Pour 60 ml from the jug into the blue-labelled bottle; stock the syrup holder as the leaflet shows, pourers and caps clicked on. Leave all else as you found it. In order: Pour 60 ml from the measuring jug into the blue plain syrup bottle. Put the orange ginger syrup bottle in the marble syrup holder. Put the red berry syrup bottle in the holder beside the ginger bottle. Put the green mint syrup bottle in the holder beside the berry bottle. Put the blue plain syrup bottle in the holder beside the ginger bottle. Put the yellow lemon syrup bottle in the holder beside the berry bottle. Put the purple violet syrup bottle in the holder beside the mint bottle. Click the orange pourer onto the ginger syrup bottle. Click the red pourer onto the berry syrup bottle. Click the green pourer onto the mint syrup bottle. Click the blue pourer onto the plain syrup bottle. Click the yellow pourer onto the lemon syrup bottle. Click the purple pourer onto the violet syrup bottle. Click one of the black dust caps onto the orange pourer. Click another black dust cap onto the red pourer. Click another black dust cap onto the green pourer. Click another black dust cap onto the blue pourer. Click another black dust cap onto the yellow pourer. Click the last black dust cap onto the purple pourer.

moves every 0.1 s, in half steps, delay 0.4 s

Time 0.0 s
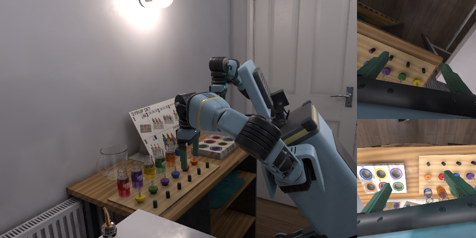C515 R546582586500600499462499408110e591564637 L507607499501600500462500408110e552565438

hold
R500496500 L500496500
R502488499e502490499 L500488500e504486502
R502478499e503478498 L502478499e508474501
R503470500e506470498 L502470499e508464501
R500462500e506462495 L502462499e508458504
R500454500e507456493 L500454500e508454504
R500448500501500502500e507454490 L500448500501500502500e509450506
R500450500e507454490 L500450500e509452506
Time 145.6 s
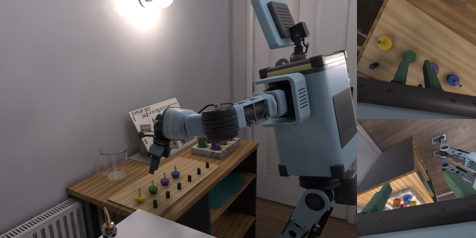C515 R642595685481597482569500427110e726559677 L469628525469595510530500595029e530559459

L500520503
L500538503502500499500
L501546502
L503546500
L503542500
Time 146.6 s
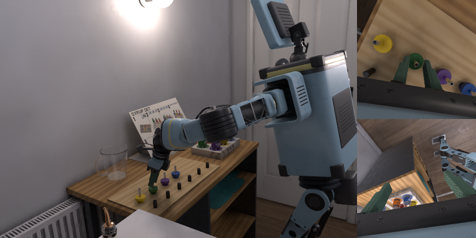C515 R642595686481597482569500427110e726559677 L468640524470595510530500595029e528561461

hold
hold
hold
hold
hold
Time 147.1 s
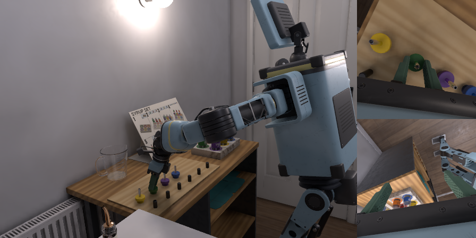C515 R642595686481597482569500427110e726559677 L468643523469595509529500596029e528561461

hold
hold
L501474502
L506446508500502500500
L516430525
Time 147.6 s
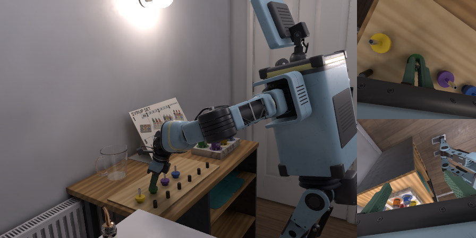C515 R642595686481597482569500427110e726559677 L468643524469595509529500596008e528561461

L527428547500504500500
L537438567500506500500
L544452581499506498500
L548464586499506498500
L549472588500508500500e463498544
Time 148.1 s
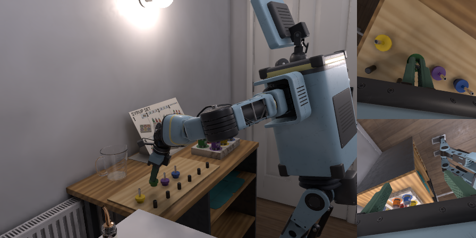C515 R642595686481597482569500427110e726559677 L469635525469595510530500595008e529560460

L551480591500508500500e460494551
L550482592502508499500
L553486593502508499500
L553490593500508500500
L553488593500508500500
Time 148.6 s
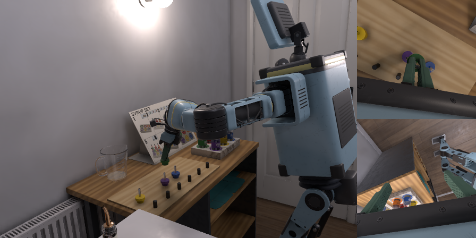C515 R642595686481597482569500427110e726559677 L480621545470595511535500594008e522560468

L551486591502508499500
L553486590502508499500e471494590
L553486590500508500500e475490595
L550486590500508500500
L550486590500508500500
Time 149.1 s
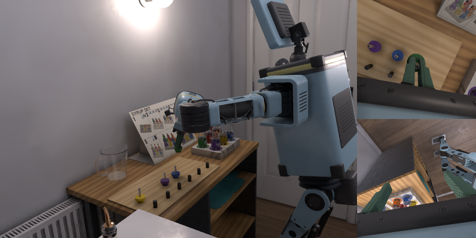C515 R642595686481597482569500427110e726559677 L496617572471595514542500591008e512560487

L551486591500506500500
L551488591500506500500
L551488591502508499500
L553488590502508499500e513490597
L551492587500508500500e520490592
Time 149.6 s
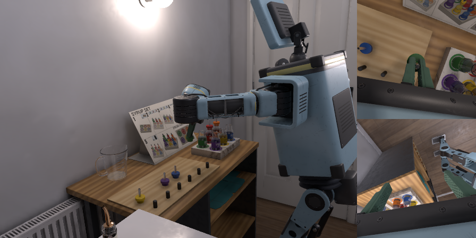C515 R642595686481597482569500427110e726559677 L510613597472595516549500587008e506559513

L545496579500508500500e524496584
L534502560
L523510538
L510506517503502500500
hold
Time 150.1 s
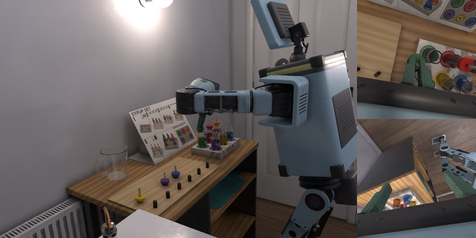C515 R642595686481597483569500427110e726559677 L524610621473595517555500584008e509558540

L500500500
hold
hold
L496502501
L492504503497500500500
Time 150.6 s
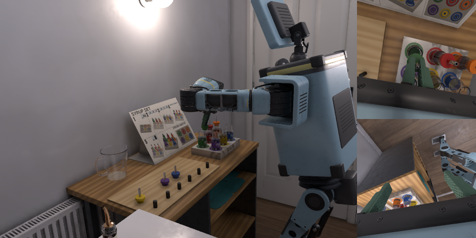C515 R642595686481597482569500427110e726559677 L530611630474595519557499582008e512558550

L489504505
L489504505
L491504504
L491504504
L492506503500498500500
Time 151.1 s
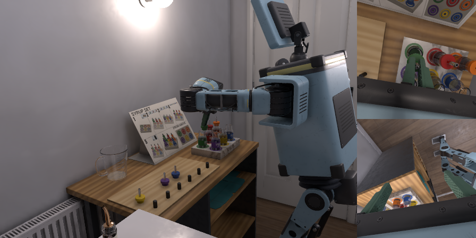C515 R642595686481597482569500427110e726559677 L529611631474595519557499582008e512559550

L497510502
L498510501
L500510500
L500512500
L500512500
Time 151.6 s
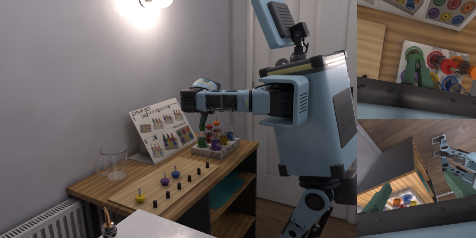C515 R642595686481597482569500427110e726559677 L526612632474595518556500583008e513559550

L500512500
L500512500
L500510500
L502514499
L502518499
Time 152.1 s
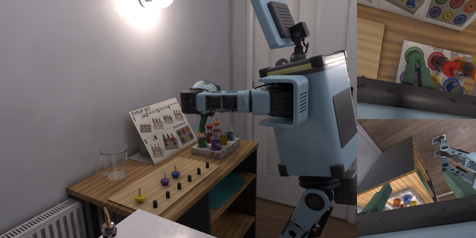C515 R642595686481597482569500427110e726559677 L526615632474595518556500583008e513561550

L502522499
L500526497
L500500500499500498500
hold
hold
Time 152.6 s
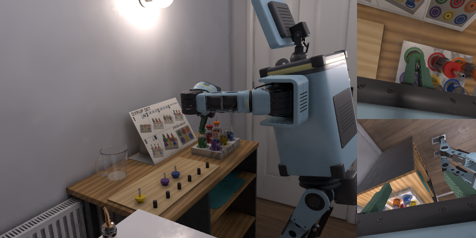C515 R643595685481597482569500427110e726559677 L526617632473595518556500583008e513562551

hold
hold
hold
L502502499499500498518
hold
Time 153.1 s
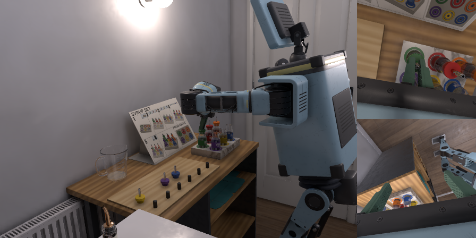C515 R642595686481597482569500427110e726559677 L526617632473595517556501583008e513562551

hold
hold
hold
hold
L499474498
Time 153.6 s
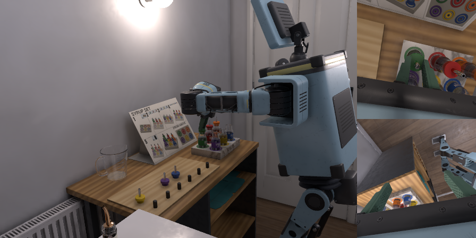C515 R642595686481597482569500427110e726559677 L526617632473595517556501583026e513562551

L496448495500500500503
L491442481
L482456459
L467484435
L459510416
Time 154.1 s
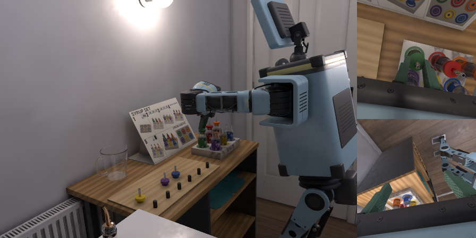C515 R642595686481597482569500427110e726559677 L526615632474595517556501583026e513561551

L456526409
L459528409e486508399
L460530411500500500500
L459530409
L459532409500500500500
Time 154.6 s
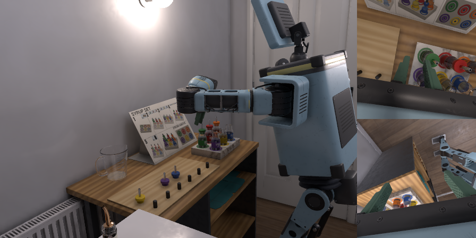C515 R642595686481597482569500427110e726559677 L520607619474595517556501583029e508558537

L457532410
L457532410
L457532410500500500500
L458532412
L460534411
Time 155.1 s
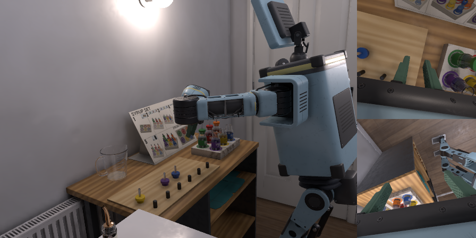C515 R642595686481597482569500427110e726559677 L508615594474595518557500582029e506561509

L462534417
L465532424
L473530443
L482524466501500502500
L491514484
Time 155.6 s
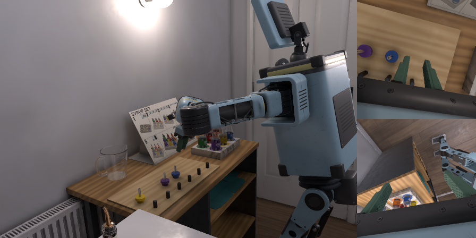C515 R642595686481597482569500427110e726559677 L498623572474595518557500582029e514563483

hold
hold
hold
L500518500
L500534500
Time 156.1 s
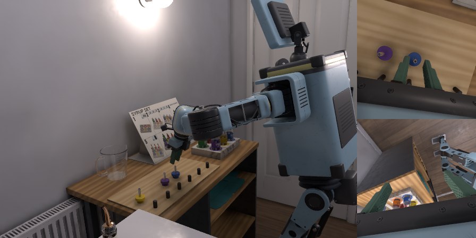C515 R642595686481597482569500427110e726559677 L490631557473595519557499582029e520563472

L500544500
L501542502e494506512
L500536500498500501500e492500513
L500526500e496506508
L500516500e498506504
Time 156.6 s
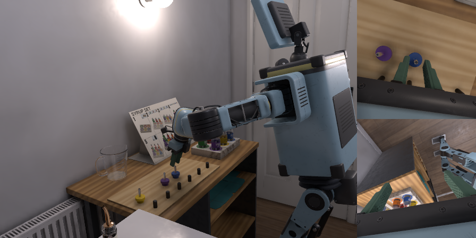C515 R642595686481597482569500427110e726559677 L490634556474595519557500582029e519564473

hold
L500500500
L500500500500500500471
hold
hold
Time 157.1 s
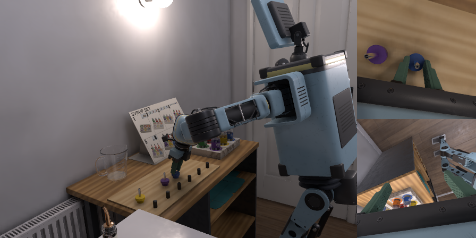C515 R642595686481597482569500427110e726559677 L490643557473595518557500582029e518565475

hold
hold
hold
hold
hold
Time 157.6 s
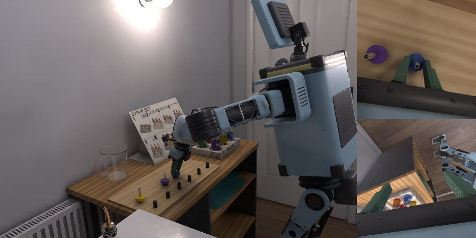C515 R642595686481597482569500427110e726559677 L490643557473595518557500582029e518565475

hold
hold
L501472502
L506442508
L522424526
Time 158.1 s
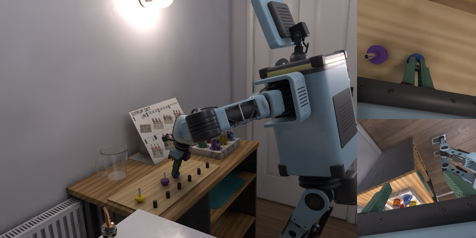C515 R642595686481597482569500427110e726559677 L490643557473595518557500582008e518565475

L537422545
L550432562499500498500
L559446574
L563458580
L566464583e464492590
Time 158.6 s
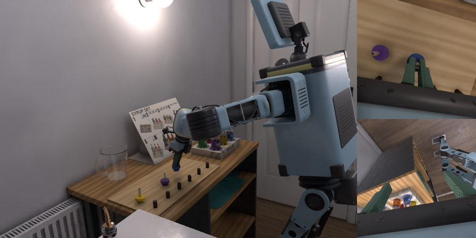C515 R642595685481597483569500427110e726559677 L492632559473594519557500582008e518563474

L568472584e469490600
L568476584e475492605
L568478584
L567476585
L568476587
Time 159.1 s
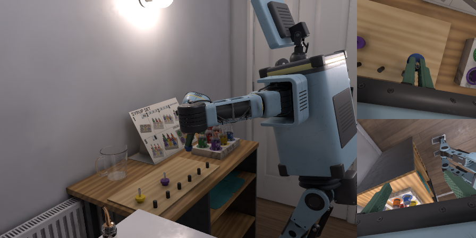C515 R642595686481597482569500427110e726559677 L506619576473595518557500582008e510562493

L570476585502500499500
L568478584
L567478582e523484610
L568476584e532480608
L568476584
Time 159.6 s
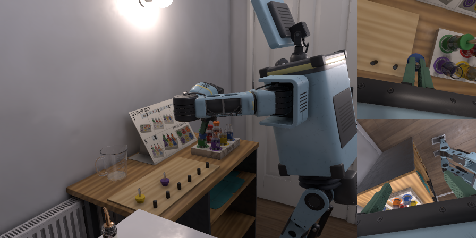C515 R642595686481597483569500427110e726559677 L527611601473595518557501582008e506560523

L568478584
L567482585
L568486587
L570496585
L565514579
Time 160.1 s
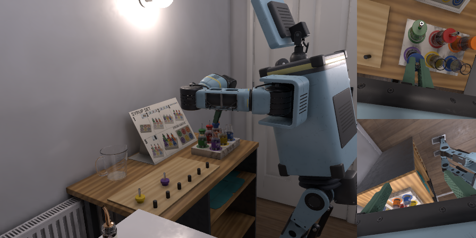C515 R642595686481597483569500427110e726559677 L544606622473595518556500583008e514556553

L555532569
L535542544
L514540519
L501526504
hold
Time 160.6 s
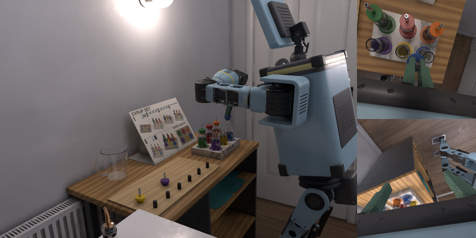C515 R642595686481597483569500427110e726559677 L563602645473595518556500583008e531555577

L499500498499500498500
hold
L500500500
hold
L497502502
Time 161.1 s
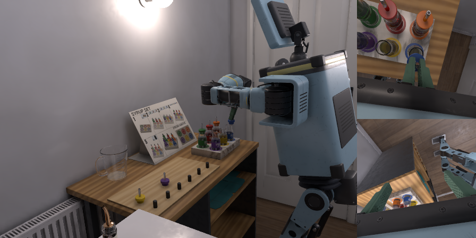C515 R642595686481597483569500427110e726559677 L569611653473594519557500582008e536559582

L494504505
L492506506
L490506507
L490506507500500503500
L492504506
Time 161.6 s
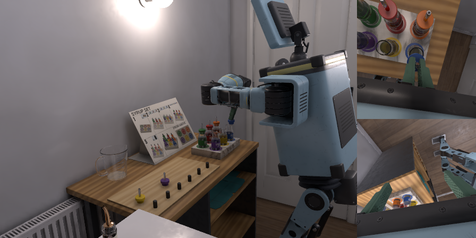C515 R642595686481597482569500427110e726559677 L569611653474595518556500583008e536560582

L495506504e500496500
L498510501e499498498
L500512500
L500512500
L500512500
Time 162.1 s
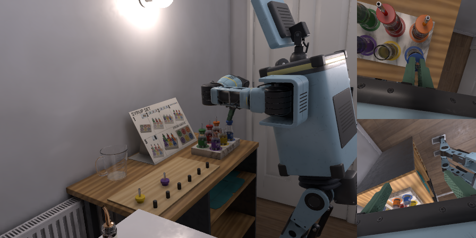C515 R642595686481597482569500427110e726559677 L567612655473595518556501583008e537560582

L500510500
L500510500
L500512500
L500514500
L499520498
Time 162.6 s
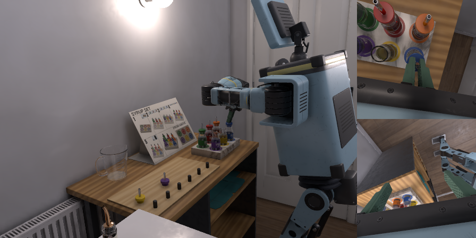C515 R642595686481597482569500427110e726559677 L566615655472594518556501583008e537561582

L500522500
L498500501500500500500
L500500500499500498500
hold
hold
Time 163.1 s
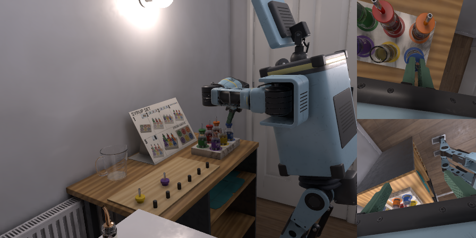C515 R643595685481597483569500427110e726559677 L566617655472594518556501583008e537561582

hold
hold
L500502500499500498518
hold
hold
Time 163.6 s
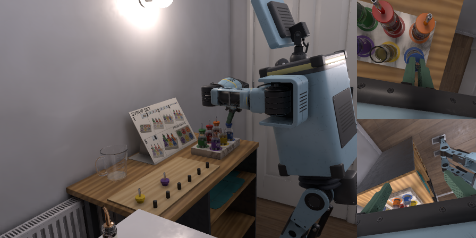C515 R642595686481597482569500427110e726559677 L566617655472594518556501583008e537562582

hold
L500500500
hold
hold
L500472500
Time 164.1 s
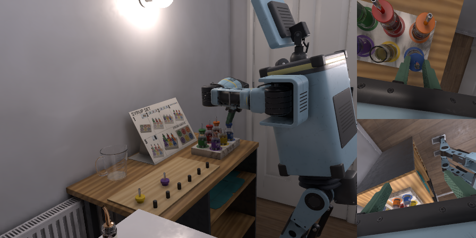C515 R642595686481597482569500427110e726559677 L566617655473595518556501583026e537562582

L498446497500500500503
L485440479
L469450458500498500500
L451472436502496499500
L440496420500494500500
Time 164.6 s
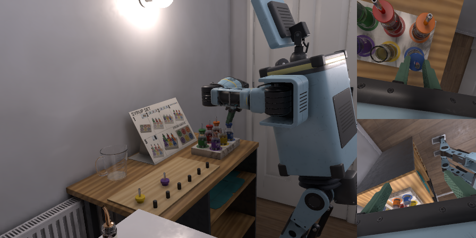C515 R642595686481597482569500427110e726559677 L566615655473595517556501583026e537561582

L436512413
L438514414500496500500e442504414
L436516413500494500500e447502410
L438514414499494498500
L436516413497494500500
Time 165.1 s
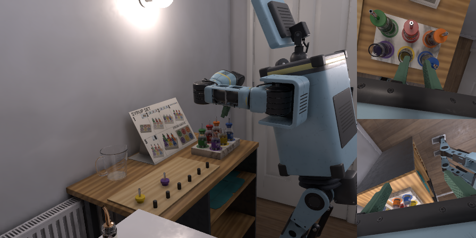C515 R642595686481597482569500427110e726559677 L556604642472594518554500584029e525556571

L435514414498496501500
L438518414500496500500
L436516413500494500500
L436514413498494501500
L436514415498494501500
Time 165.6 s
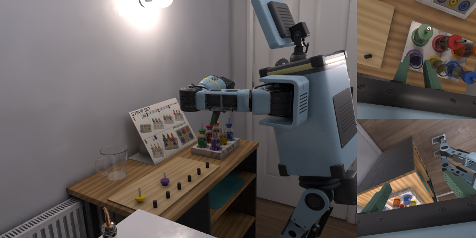C515 R642595686481597482569500427110e726559677 L541608621472595517551500586029e511558546

L436516415e504498390
L436516413499496498500
L436514413500494500500
L438514414500494500500
L436514415500496500500
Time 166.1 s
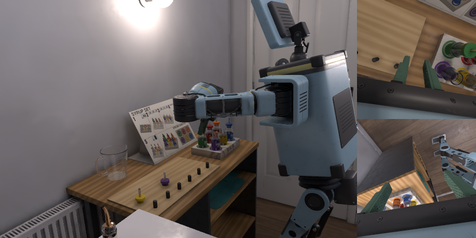C515 R642595686481597482569500427110e726559677 L521612595471594515546500589029e506560516

L436514415500494500500
L436514413
L436514413498494501500
L436514413498494501500
L435514414500496500500
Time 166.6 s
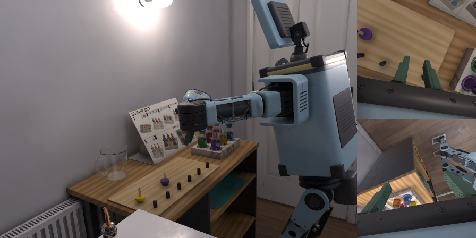C515 R642595686481597482569500427110e726559676 L504616572471595514542500591029e512561487

L435514414500496500500
L438514414500494500500
L438514414501494502500
L436516413501494502500
L436516413498494501500
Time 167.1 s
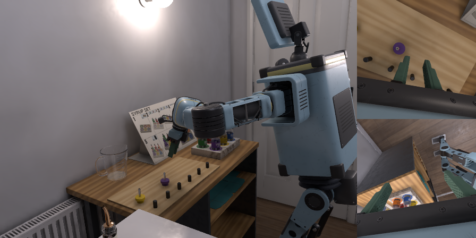C515 R642595686481597482569500427110e726559677 L486620548470595512538500593029e523560467

L438518414
L438518419500496500500
L445520424500494500500
L459520443
L474520464
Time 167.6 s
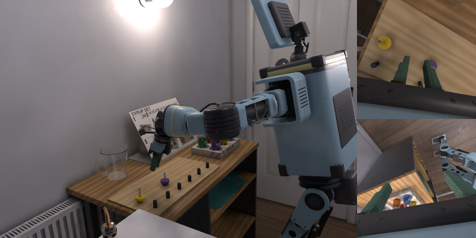C515 R642595686481597482569500427110e726559677 L469624525470595511533500594029e531558458

L488512484
hold
hold
hold
L501516502500498500500
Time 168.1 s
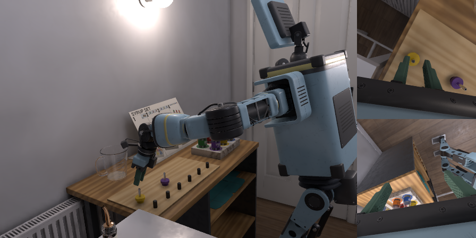C515 R642595686481597482569500427110e726559677 L456629508470595510530500595029e532558457

L501534502
L503542500
L503542500
L503536500
L503528500500498503500
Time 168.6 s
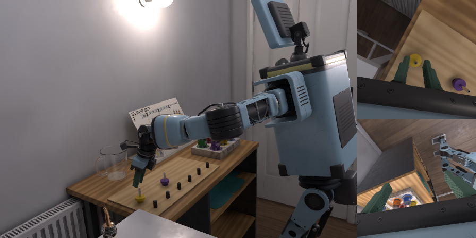C515 R642595686481597482569500427110e726559677 L456631507469595510530500595029e532558457

L502516499
L500504500500500500500
hold
L500500500500500500471
hold
